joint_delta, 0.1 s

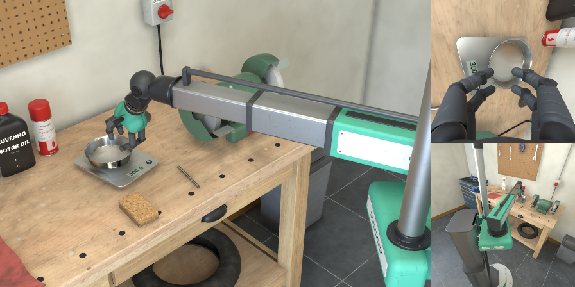R joints -66 175 188 -7 -62 14, 461 865 1002, 28 38 -88, 52 71 47, 30, tips 19 -23 146, 18 23 147, -18 23 147, -18 -23 147. Torso joints 888. Camera -957 498 1944, 83 6 -56, 5 -100 -2

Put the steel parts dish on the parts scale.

R501502502503490498501t500500500i500500500m500501500r500499500 T527
